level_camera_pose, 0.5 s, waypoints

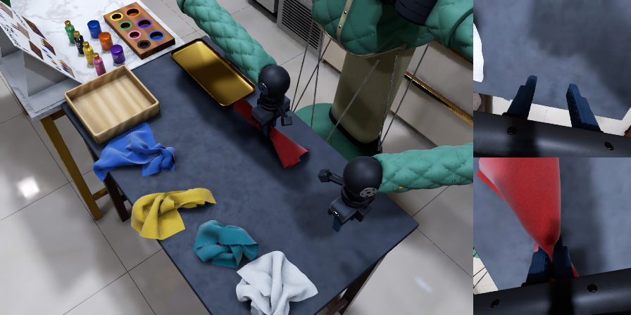R 101 1040 851, 0 100 0, -77 0 -63, 7. L 276 998 519, 0 100 0, 79 0 62, 42. Base. Camera 1104, 0 81 58, 100 0 0
R525760463500600500423500437007 L569749380500600500579500562042 B500500500

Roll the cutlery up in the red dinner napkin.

R523758464500600500422500437006
